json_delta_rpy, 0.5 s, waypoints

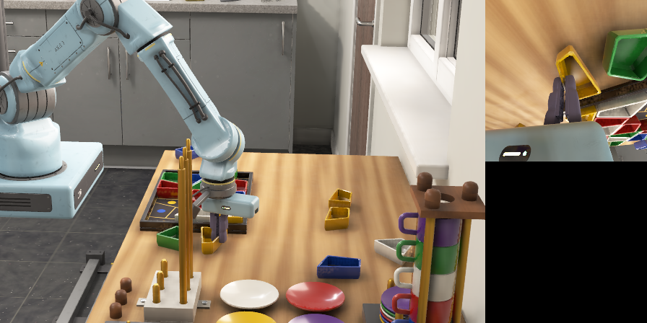R 516 -282 26, 0 0 -100, -96 29 0, 4. Base. Camera 633 -1724 678, -5 94 -33, 100 5 1

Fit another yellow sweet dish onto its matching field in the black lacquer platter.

{"arm": {"position": {"x": -0.1, "y": 0.4, "z": 12.1}, "grip": 0.00}}
